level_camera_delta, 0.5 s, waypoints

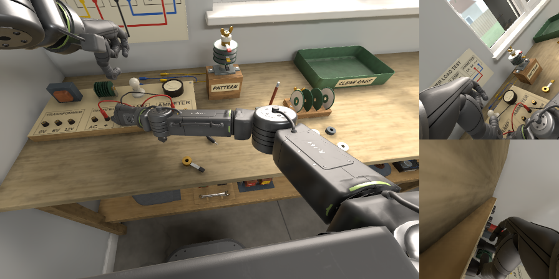R -288 433 431, -38 38 84, -92 -9 -38, 16, tips 15 19 90, 14 58 91, 5 36 61, -8 34 53, -18 33 50. L -181 203 338, 3 97 24, -15 24 -96, 20, tips 14 -16 91, 14 -62 91, 5 -36 63, -9 -34 56, -18 -33 50. Base. Camera 484, 0 81 59, 100 0 0

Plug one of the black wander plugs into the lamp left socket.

R546454474500502499499t500501500i500500500m500501501r500500502l500501500 L500501500500500500495t500497500i500504500m500500501r500500500l500500500 B500500500
